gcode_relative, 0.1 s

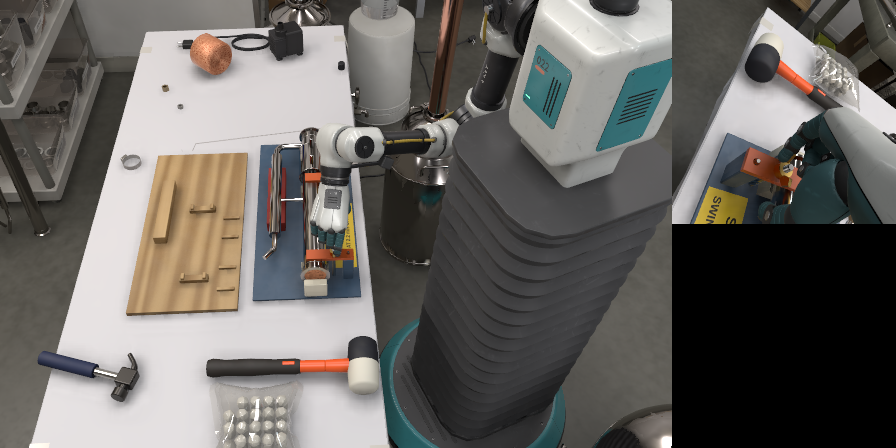R 348 -172 849, 0 0 -100, 51 86 0, 28, tips 15 15 125, 17 73 125, 7 43 74, -10 41 66, -21 39 60. Base. Camera 678 594 1870, -26 -60 -76, -92 39 0

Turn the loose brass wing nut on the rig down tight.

G91 G1 X4.6 Y-6.0 Z-0.3 A0.0 B0.0 C0.0 S30.7
